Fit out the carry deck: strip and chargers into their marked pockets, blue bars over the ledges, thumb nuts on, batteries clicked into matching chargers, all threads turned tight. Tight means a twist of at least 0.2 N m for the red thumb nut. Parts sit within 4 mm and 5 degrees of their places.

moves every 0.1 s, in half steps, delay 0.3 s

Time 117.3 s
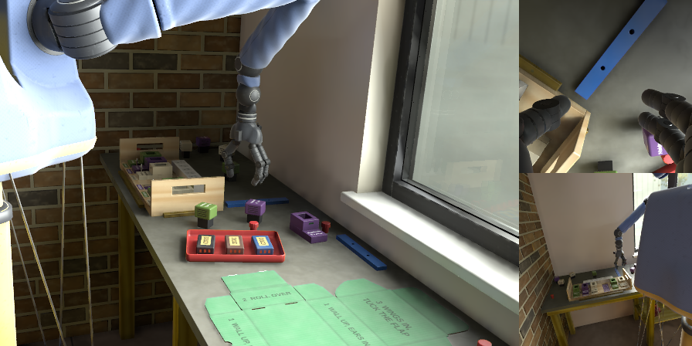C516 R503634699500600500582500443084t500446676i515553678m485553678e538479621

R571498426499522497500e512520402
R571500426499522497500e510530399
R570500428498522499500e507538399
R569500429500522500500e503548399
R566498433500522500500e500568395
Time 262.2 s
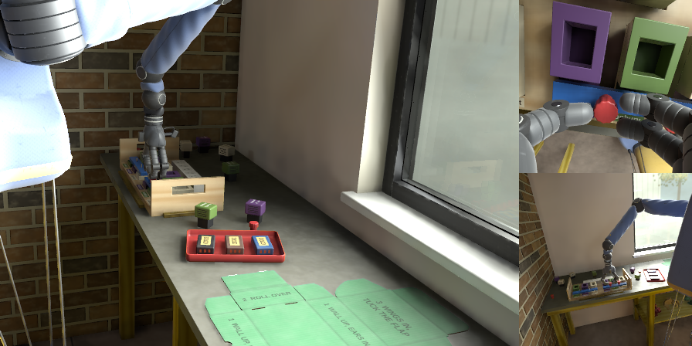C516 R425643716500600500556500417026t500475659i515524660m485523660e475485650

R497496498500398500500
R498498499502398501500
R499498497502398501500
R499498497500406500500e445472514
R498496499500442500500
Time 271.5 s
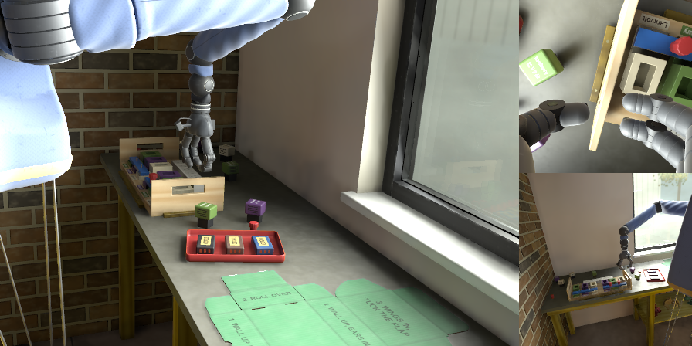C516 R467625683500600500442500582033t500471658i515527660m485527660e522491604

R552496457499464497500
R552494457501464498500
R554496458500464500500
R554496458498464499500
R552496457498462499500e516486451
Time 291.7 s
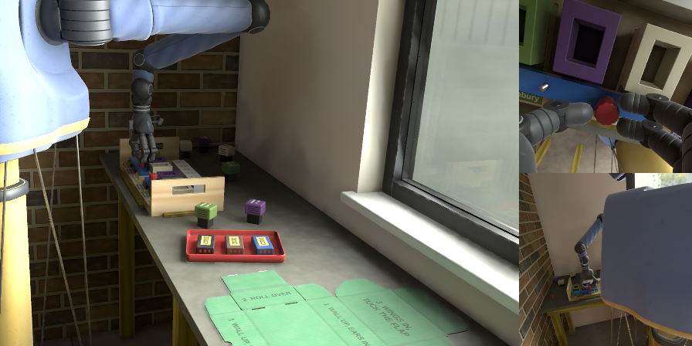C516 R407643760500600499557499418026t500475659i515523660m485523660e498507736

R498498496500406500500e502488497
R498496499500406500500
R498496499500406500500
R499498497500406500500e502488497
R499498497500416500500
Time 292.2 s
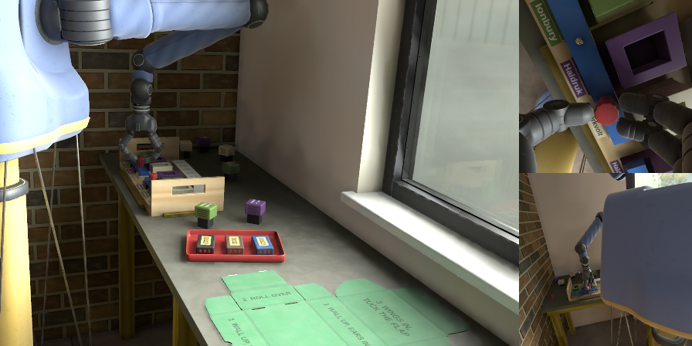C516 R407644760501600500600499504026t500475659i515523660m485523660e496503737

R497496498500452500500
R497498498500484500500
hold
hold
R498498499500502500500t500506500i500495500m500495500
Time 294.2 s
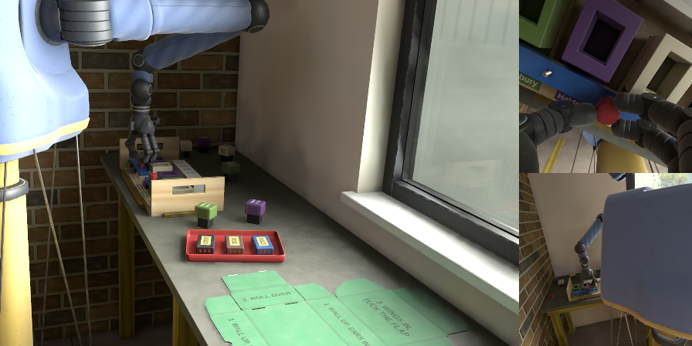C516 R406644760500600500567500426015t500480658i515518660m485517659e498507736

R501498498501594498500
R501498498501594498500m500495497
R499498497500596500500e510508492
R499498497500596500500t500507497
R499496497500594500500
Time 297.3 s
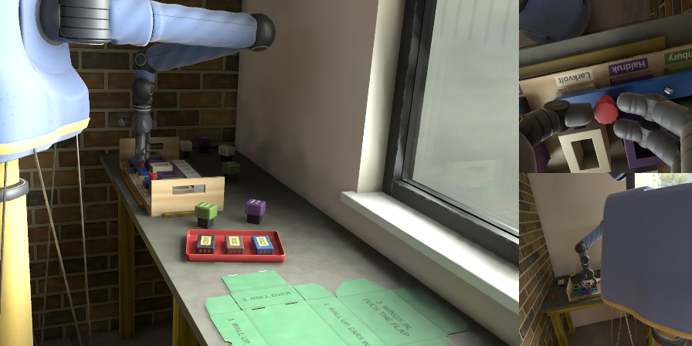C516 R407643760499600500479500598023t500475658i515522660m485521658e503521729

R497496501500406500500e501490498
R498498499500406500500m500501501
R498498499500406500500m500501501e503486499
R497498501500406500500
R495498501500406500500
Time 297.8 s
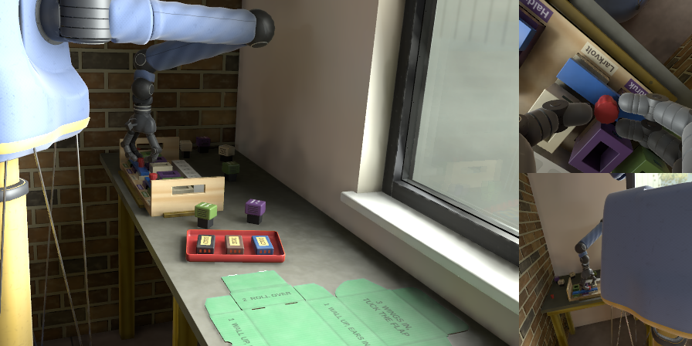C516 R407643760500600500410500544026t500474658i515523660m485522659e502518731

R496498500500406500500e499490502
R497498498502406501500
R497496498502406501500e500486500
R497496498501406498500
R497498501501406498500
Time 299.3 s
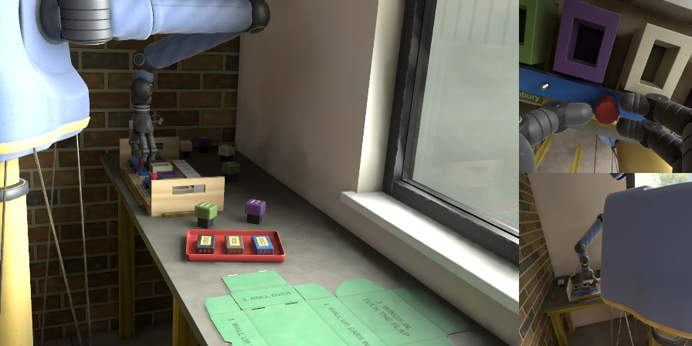C516 R407643760500600500557500418026t500474658i515523660m485523660e498507736

R499496497501406498500
R498498499501406498500
R497500498500406500500e502492497
R499498497500406500500
R499496497500416500500
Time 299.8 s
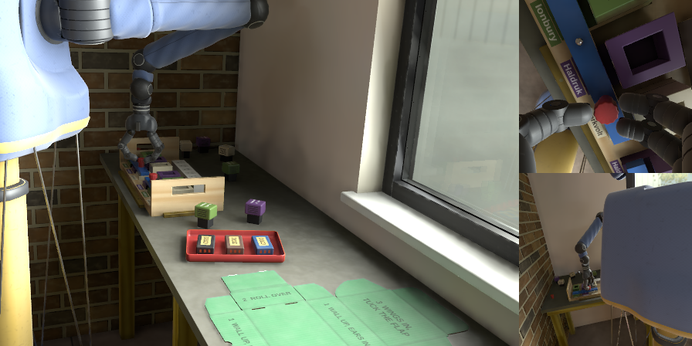C516 R407643760500600500600500495026t500474658i515523660m485523660e497504737

R498496499500450500500
R497498498500484500500
Re505496496
hold
hold
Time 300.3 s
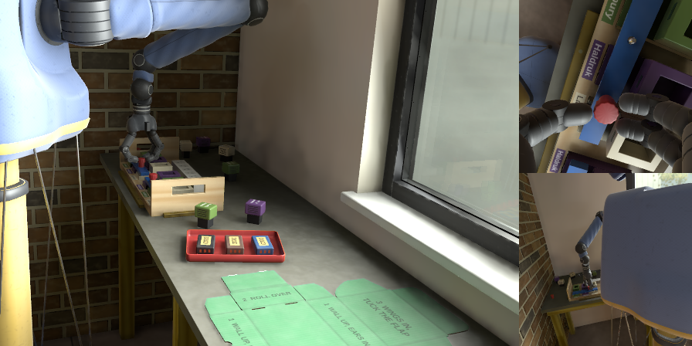C516 R407644759500600500576500565026t500474658i515523660m485523660e496501738

R498500499t500505500i500496500m500495500
R497500501500504500500
R497500501500508500500i500496501m500495500
R498498499500518500500t500500499i500499500m500499500
R498498499500550500500t500506497i500496498m500495497
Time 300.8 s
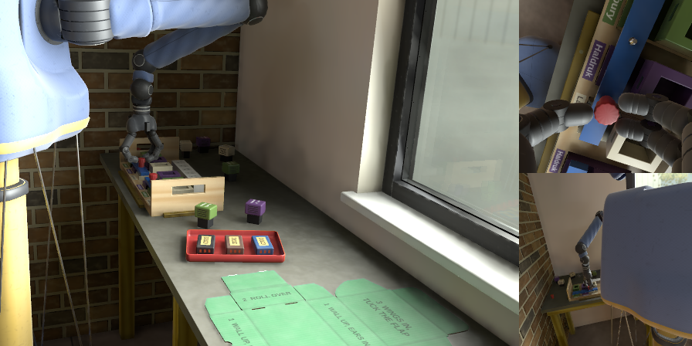C516 R407644759500600500576500565022t500477658i515522660m485521660e496501738

R497498501500580500500t500513493i500491494m500490494e507512492
R496498502500592500500t500515492i500489494m500488494
R496496502500594500500t500513493m500491495
R496496502500594500500t500514493i500489495m500489495e507516492
R499496502500594500500t500513494i500490495m500490496
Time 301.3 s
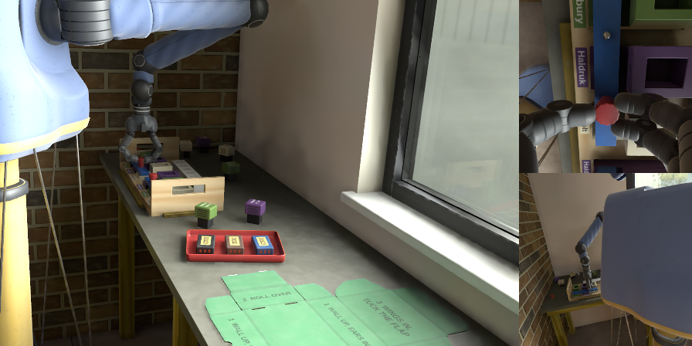C516 R407644759500600500597500525016t500479657i515518659m485517659e496503737

R499496502500596500500t500512495i500490496e508512491
R499496502500596500500t500511495i500491496m500491496
R499496502500594500500t500509496i500492497m500492497
R500498500500594500500t500508496i500493496m500493497e508514491
R500498500500594500500t500507496
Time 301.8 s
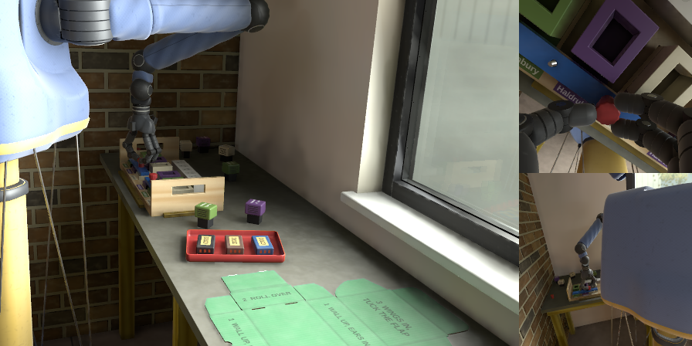C516 R406644760500600500579500439015t500480658i515518660m485517659e497507736

R500498500500594500500t500507497i500494497m500494498
R501498498500594500500t500506497m500495498e511514490
R501498498500594500500i500495497
R499498497498594499500
R499498497498594499500
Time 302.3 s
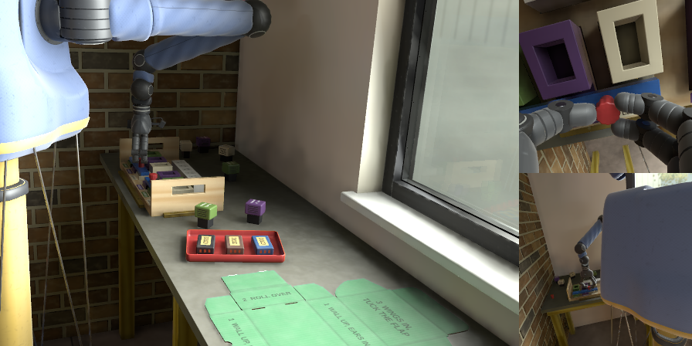C516 R407644760500600500510500400016t500480658i515518660m485517660e499511735

R499498497500594500500
R499498497501594498500
R498498496498596499500e506504494
R498498496500594500500
R498498496500594500500e506506490
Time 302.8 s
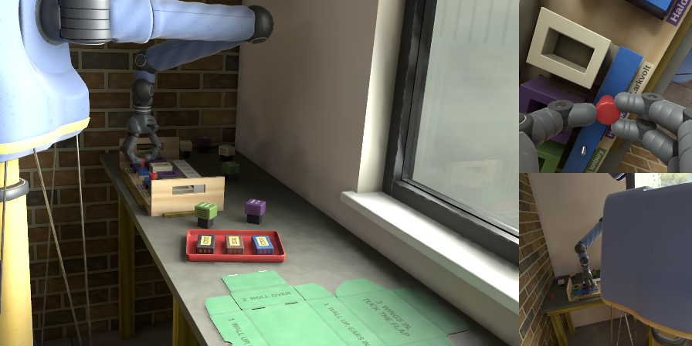C516 R407644760499600499428499431016t500480658i515519660m485517660e501515732

R498496496498594499500
R498496496498594499500t500507497i500493496m500494497
R496498495500594500500
R495498497500594500500e508510491
R497496498500594500500
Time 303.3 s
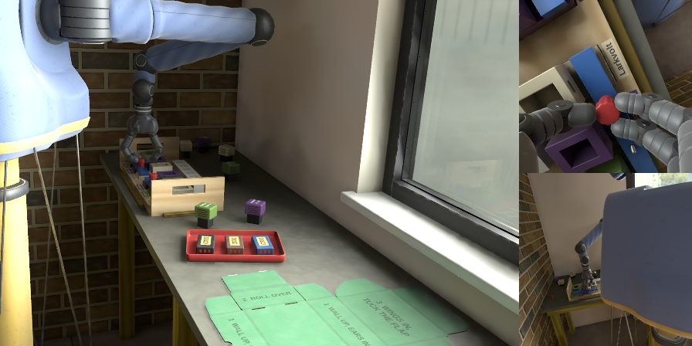C516 R407644760500600500403500524016t500480658i515519660m485517660e502517731

R495496497500594500500
R495496497498594499500e507512492
R497496498498594499500
R496498500500586500500e508508491
R496496500500550500500
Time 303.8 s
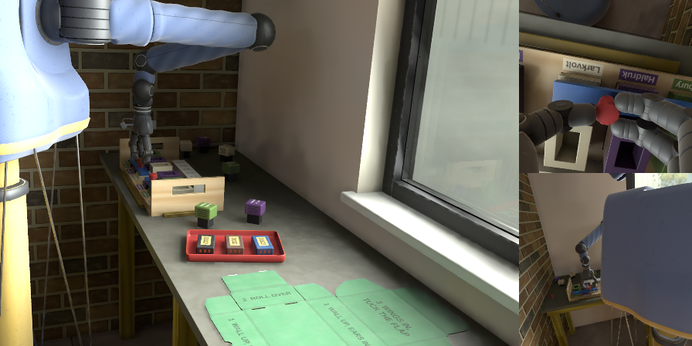C516 R407644759500600500459499591016t500480658i515519660m485517659e503521730

R496496500500516500500
Rt500506498i500494497m500495498
hold
Rt500505498i500495498m500496499
R497494501t500502499i500499499m500499499
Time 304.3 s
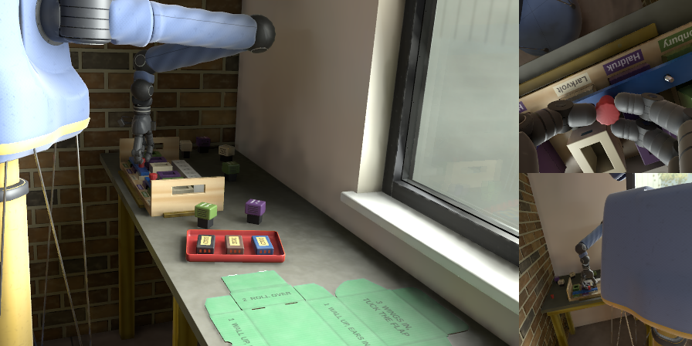C516 R407644759500600500508500600016t500480658i515518660m485517659e503522730

R497492501500496500500t500499500i500501500m500501500
R497492501500490500500t500498500i500502500m500502500
R497494501500478500500t500497499i500503499m500504499
R498496499500448500500t500497499i500503499
R498496499502418501500m500503500e504490493
R498498499502406501500t500499500m500502500
R498498499500406500500m500502501
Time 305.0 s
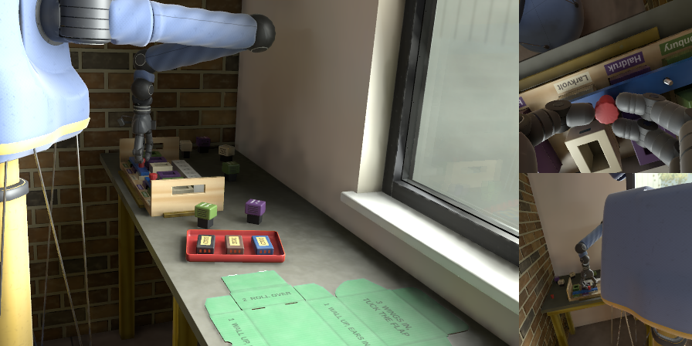C516 R407644759500600500499500600021t500477658i515521660m485519660e503522730

R497496501501406498500t500500501i500501501e502488501
R497496501501406498500
R497498501500406500500
R497500501500406500500e503488499
R498498499500406500500
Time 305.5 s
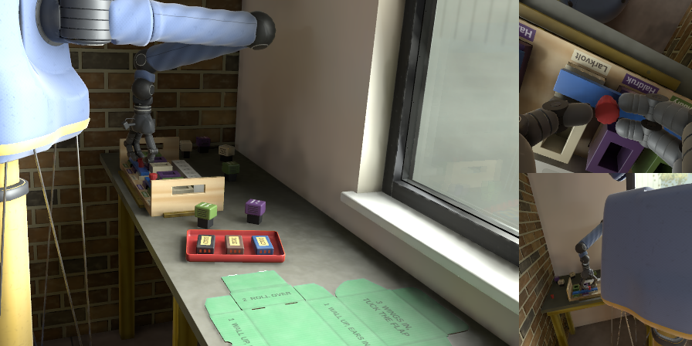C516 R407643760499600500424499565026t500475658i515523660m485523660e503519730

R496496500500406500500
R496498500500406500500e498488503
R497498501501406498500
R496496500503406499500
R496498500502406501500e500488500
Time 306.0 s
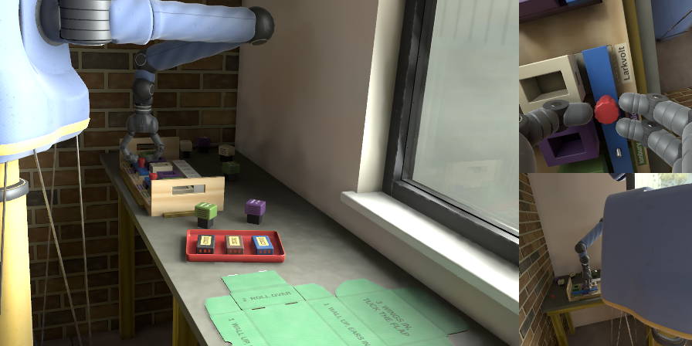C516 R407644760499600499402499480026t500475658i515524660m485523660e502516732

R497498498500406500500
R497496498500406500500
R497498498500406500500
R497498498500406500500e500490500
R496498500500406500500
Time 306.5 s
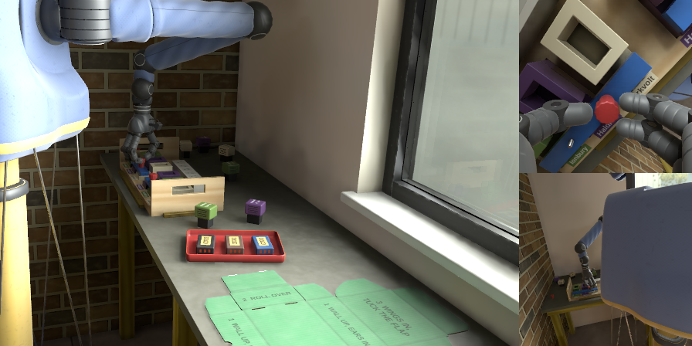C516 R407644760500600500455500411026t500475658i515524660m485523660e500512734

R496496500503406499500e500484500
R497496498502406501500
R498498496500406500500
R498500496500406500500e496488502
R498498499500406500500
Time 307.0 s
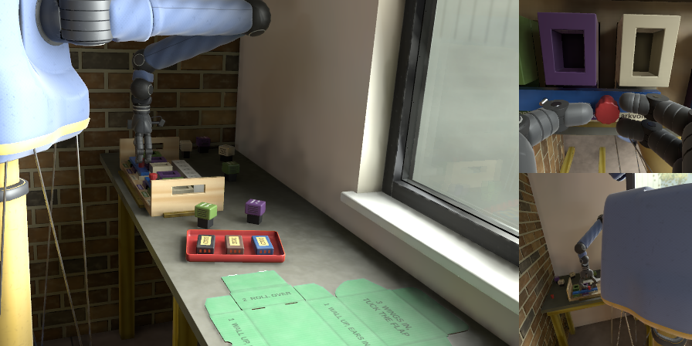C516 R407644760500600499535499406026t500475658i515524660m485523660e499509735

R498496499500406500500
R498496496502406501500e499490497
R498496496502406501500
R498498499500406500500
R498498499501406498500e500488500
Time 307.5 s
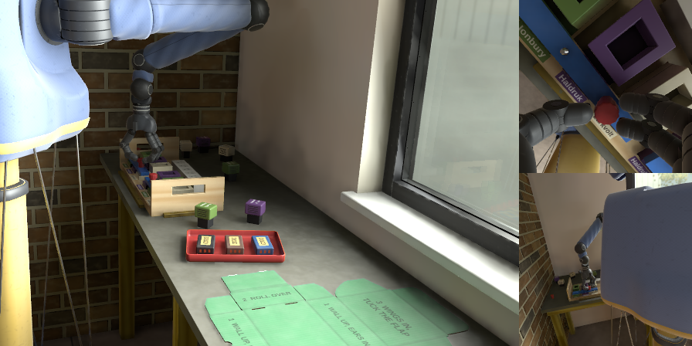C516 R407644760500600500598500479026t500475658i515524660m485523660e497505737

R498498499502418501500
R497498498500454500500
hold
hold
R498500499500502500500t500502500i500498500m500499500
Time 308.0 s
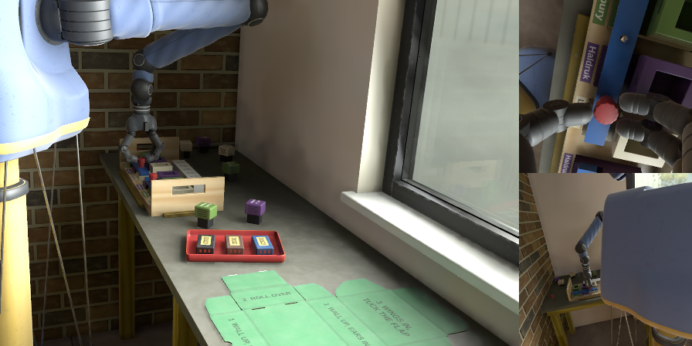C516 R407644760500600500579500561026t500475658i515524660m485523660e496502737

R498502499500504500500t500505500i500495500m500495500
R498500499500508500500t500505500i500495500
R497498498500520500500t500499500i500495500m500495500
R497498501500550500500t500503498i500497498m500498499e506504494
R497498501500578500500t500510494i500493495m500494496
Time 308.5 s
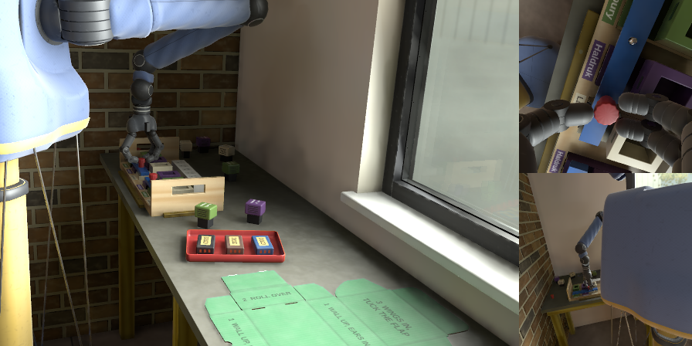C516 R407644759500600500576500565023t500477658i515522660m485522660e496502738

R497498498500592500500t500516491i500489493m500490494
R497498498500594500500t500514492i500490495e508518491
R497496501498594499500t500515493i500488495m500489495
R497496501500594500500t500514493i500489495m500490495
R497496501500594500500i500489495m500490495e512512488
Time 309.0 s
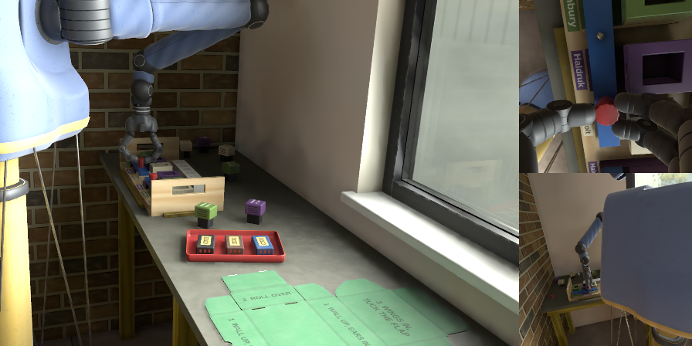C516 R407644760500600500599500516017t500479658i515519659m485518659e497504737

R498498499500594500500t500512494i500489495m500490495
R498498499500594500500t500510495i500490496m500492496
R498498499500596500500i500491496e514514485
R498498499500594500500t500509495
R498498499502594501500i500492496m500493496e512514484
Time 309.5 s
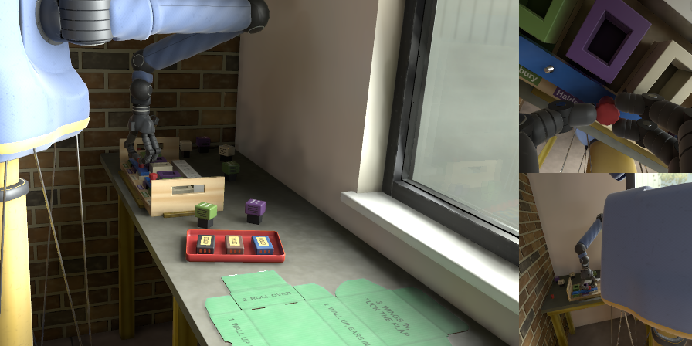C516 R407644760501600500573499432016t500480658i515519660m485518659e497508737

R498498499502594501500t500508496m500493497
R498496499500594500500t500509496
R498498499500594500500e509512489
R498498499500594500500
R498498499500594500500
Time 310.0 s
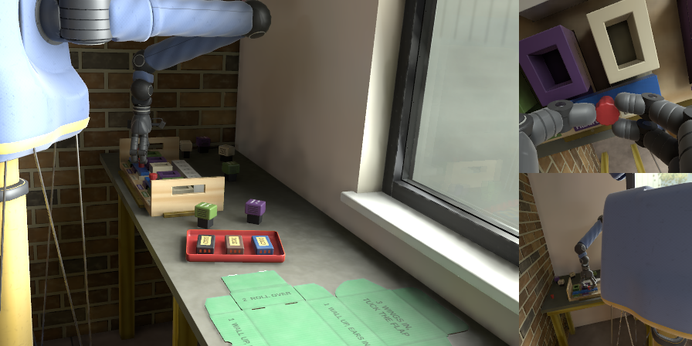C516 R407644760500600500500500400017t500479658i515519660m485518659e499512734

R499498497501594498500e512514488
R498498496501594498500
R497498498500594500500e509508489
R497498498500594500500
R497498498501594498500
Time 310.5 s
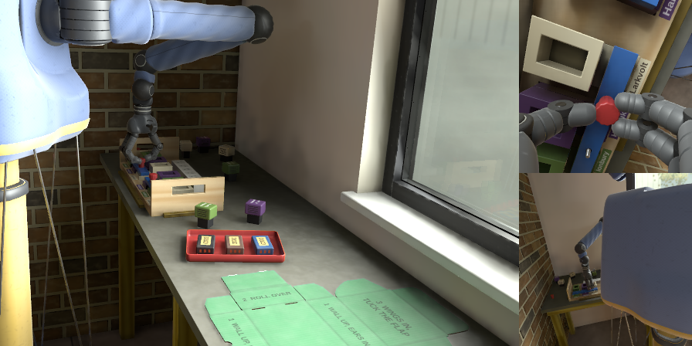C516 R407644760500600499416499445017t500480658i515519660m485518660e501515732

R497498498498594499500e508512491
R497498498498594499500
R497498498501594498500
R497498498500594500500e506510490
R497498498498594499500
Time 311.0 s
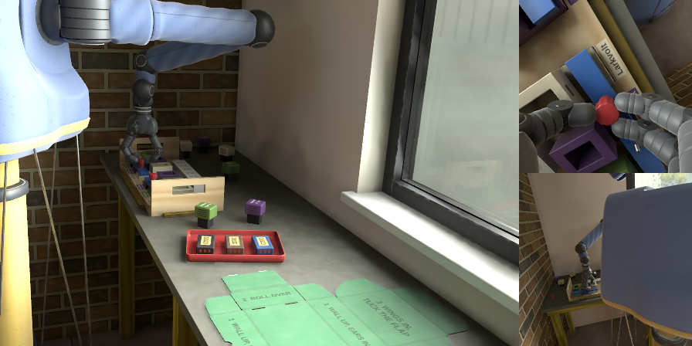C516 R407644760499600500405499533016t500479658i515519660m485518660e503518730

R497498498498594499500
R497498498498596499500t500508496i500493497e504512493
R497498498500586500500
R498498499500550500500
hold
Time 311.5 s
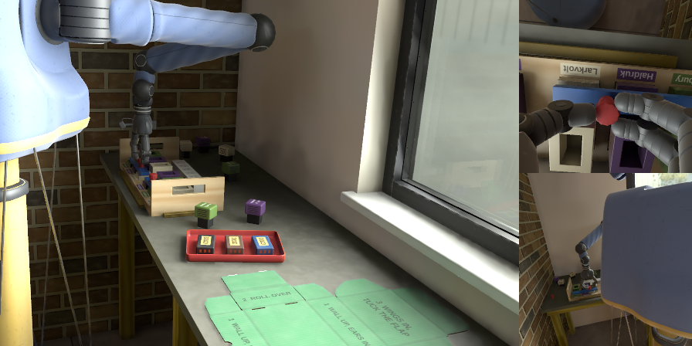C516 R407644759499600500467500594016t500479658i515519660m485518660e503522729

R498498499498502499500
hold
Rt500505498i500495498m500496498
R498496499t500504498i500496498m500497498
R498494499500498500500t500501500i500499500m500499500
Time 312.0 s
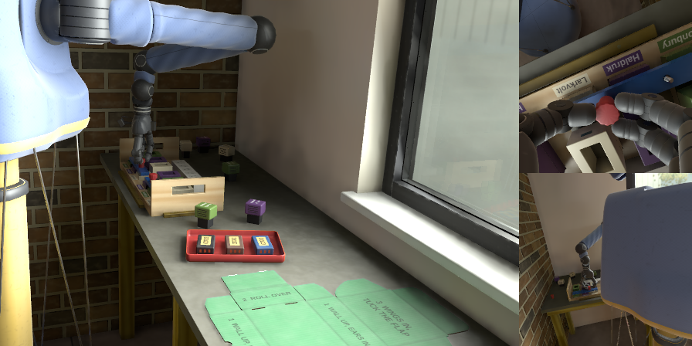C516 R407644759499600501508499600017t500479658i515519660m485518660e504523729

R497492501500496500500t500499500i500501500m500501500
R497492501500492500500t500498500i500502500m500502500
R497494501500480500500t500497499i500504500m500504500
R498496499500448500500e498490499
R498496499501418498500t500498499
R498498499500408500500t500499500m500502500
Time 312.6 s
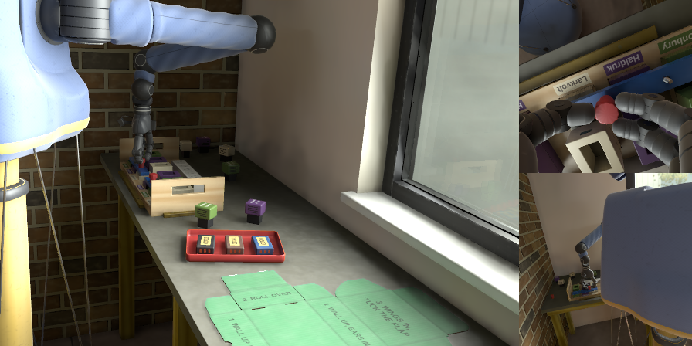C516 R407644759499600500504500600020t500477659i515520661m485519660e504522729

R498498499500406500500e502492497
R498498499500406500500
R497496501500406500500e501492498
R497498501500406500500
R496498500501406498500
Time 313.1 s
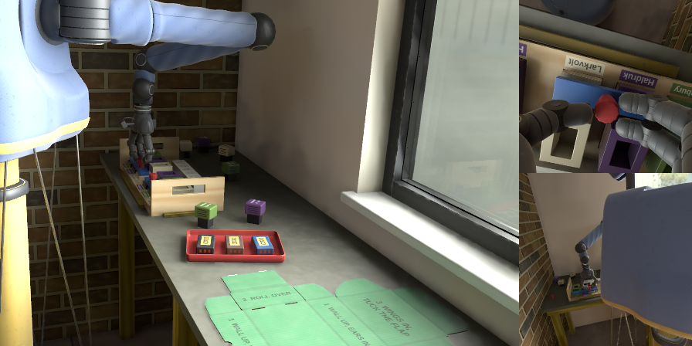C516 R407644760499600500437500578026t500475658i515523661m485523660e503520730

R497500498501406498500e500488504
R498498499500408500500
R496496500500408500500e502488501
R496496500502406501500
R496498500500406500500e499488502
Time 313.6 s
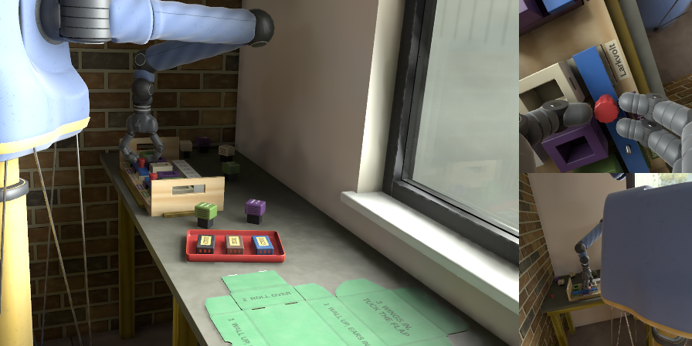C516 R407644760500600500400500498026t500475658i515523661m485523660e502517732

R497498498500406500500
R496498500500406500500e499486502
R497498498500406500500
R498496499503406499500
R497498498502406501500e501486498
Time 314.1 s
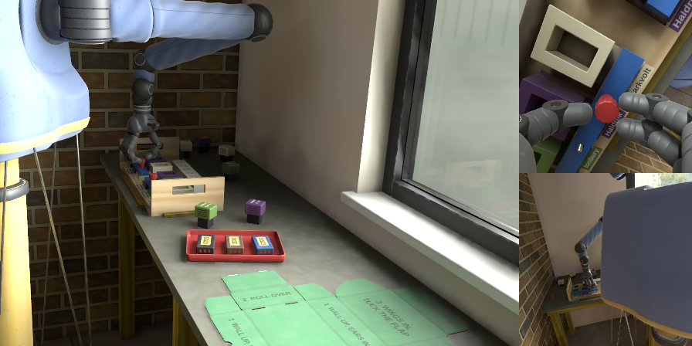C516 R407643760500600499439499421026t500475658i515523661m485523660e501513733

R497498498500408500500
R496496500500408500500
R496496500500406500500
R497498498503406499500e501490498
R498498496503406499500
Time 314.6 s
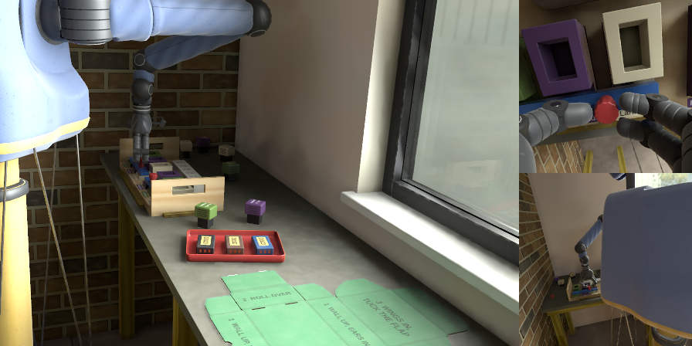C516 R407644760500600500525499403026t500475658i515523661m485523660e499510735

R498498496500406500500e501486498
R497498498500406500500
R498498499500406500500
R499498497500408500500e502488497
R499496497500408500500
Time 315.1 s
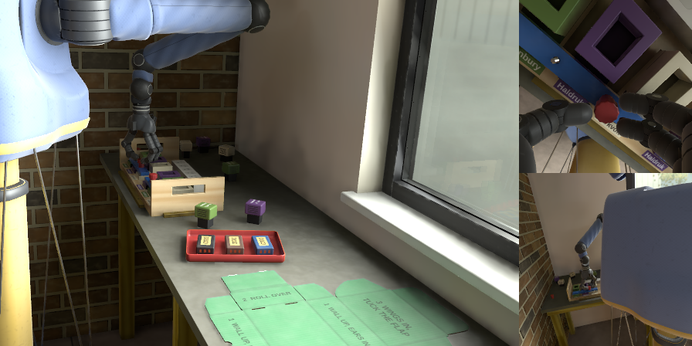C516 R407644760500600500587500452026t500475658i515523661m485523660e498506736

R497496498500406500500
R497498498500406500500e501488498
R499498497502406501500
R498498499502410501500
R498498499500442500500e497492501
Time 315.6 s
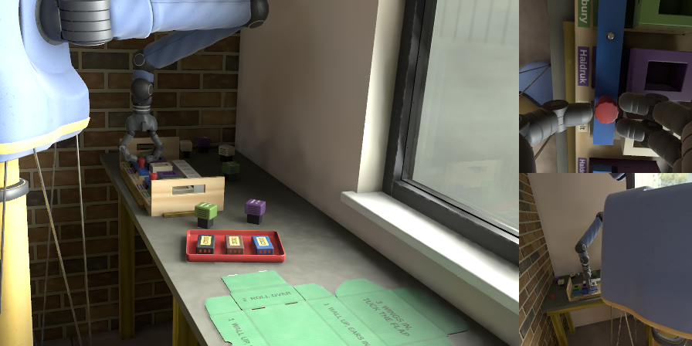C516 R407643759500600500588500547026t500475658i515523661m485523660e497503737

hold
hold
R498498499500500500500
hold
hold
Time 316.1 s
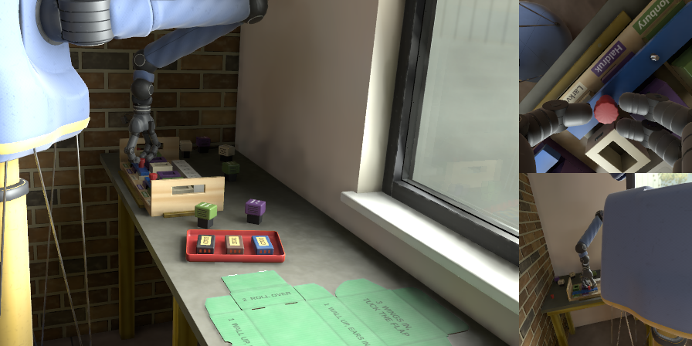C516 R407644760500600500544500590026t500475658i515523661m485523660e495500738

R497500498500502500500t500504500i500496499m500497500
R497502498500504500500t500506500i500494499m500495500
R497502498501508498500
R497498498501518498500t500499500i500495500m500495500
R498498499500548500500i500501500m500495500
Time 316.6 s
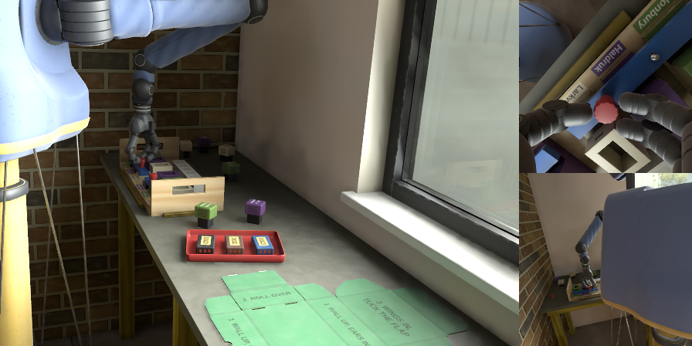C516 R407644759500600500545500589025t500475658i515523661m485523660e496500738

R498500499500578500500t500502499i500498499m500498499
R497498498500592500500t500510495i500493496m500494496e506514494
R496496500500594500500t500516491i500487493m500490494
R496498500500594500500t500517490i500486492m500489493
R497496501500594500500t500517491i500485493m500487494e508516491
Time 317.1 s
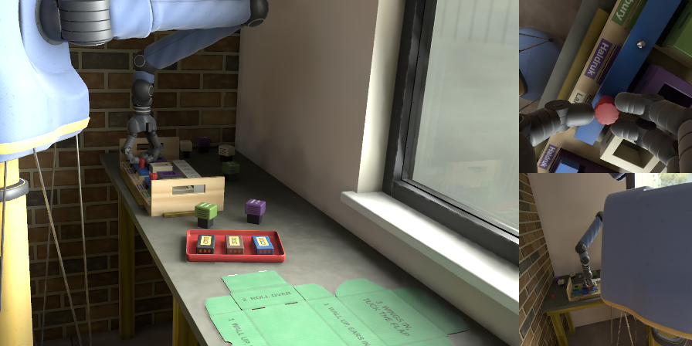C516 R407644759500600500574500567019t500477658i515519660m485517660e497503737

R497496501500592500500
R497496501500592500500t500517491e507510492
R499496502500594500500
R499496502500594500500
R499496502500594500500e510516487
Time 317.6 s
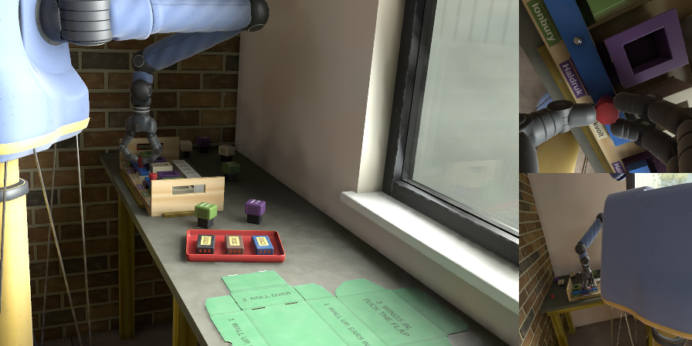C516 R407644759500600500599500484015t500479658i515518660m485516659e497506737

R500498500500594500500
R500496500500592500500e514514485
R500498500500592500500
R501498498501594498500
R501498498501594498500
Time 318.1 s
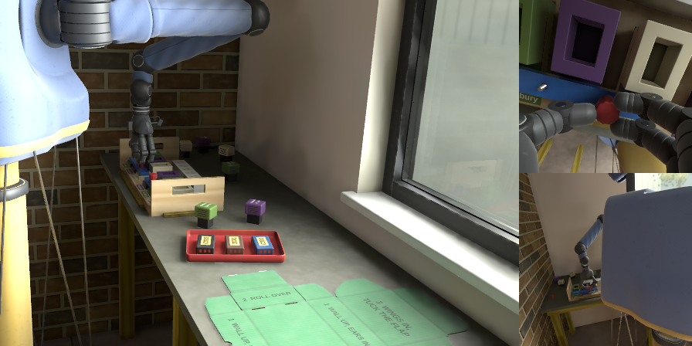C516 R406644760501600499556499417015t500480658i515518660m485516660e498510735

R501498498500592500500e512508488
R502498497500594500500
R500498496501594498500e511510490
R500498496501594498500
R500498496500594500500i500485491
